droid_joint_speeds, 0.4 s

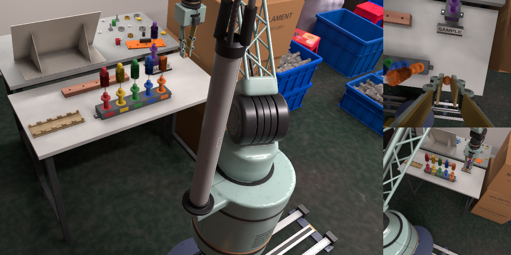R joints 22 44 101 -1 34 -21, 770 -299 984, 1 -1 -100, 0 -100 1, 20. Torso joints 217. Base. Camera -435 635 1858, 56 -49 -67, -57 -81 11

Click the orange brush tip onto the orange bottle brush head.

[-0.18, -0.23, 0.08, 0.00, 0.15, 0.19, 1.00, 0.000, 0.000, 0.000, 0.000]
